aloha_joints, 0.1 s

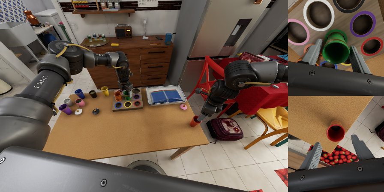R joints 110 39 -122 119 -66 4 -73, 457 -277 138, 0 0 -100, 87 -49 0, 66. L joints 95 20 -117 75 -66 11 117, 604 220 73, 0 0 -100, -49 -87 0, 60. Torso joints 741. Base. Camera 127 12 633, 64 10 -76, 15 -99 0
[1.656, 0.349, -2.044, 1.316, -1.156, 0.191, 2.041, 0.54, 1.913, 0.672, -2.124, 2.085, -1.152, 0.077, -1.275, 0.60, 0.741, 0.000, 0.000, 0.000]

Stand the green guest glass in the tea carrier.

[1.656, 0.349, -2.044, 1.315, -1.156, 0.191, 2.041, 0.60, 1.913, 0.672, -2.124, 2.085, -1.152, 0.077, -1.275, 0.60, 0.741, 0.000, 0.000, 0.000]
